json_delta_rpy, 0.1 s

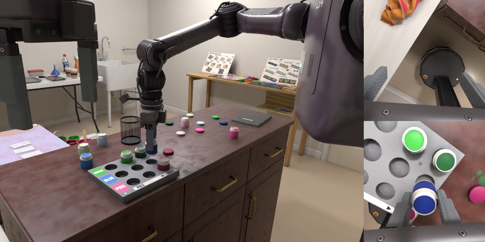R 515 -221 86, 0 0 -100, 17 -99 0, 37. L 450 245 342, 0 0 -100, 0 -100 0, 110. Base. Camera 229 509 429, 24 -92 -32, -97 -26 3

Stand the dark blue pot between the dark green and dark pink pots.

{"right": {"position": {"x": 0.4, "y": 0.2, "z": -9.7}, "grip": 0.25}, "left": {"position": {"x": 0.0, "y": -0.3, "z": 0.1}}}
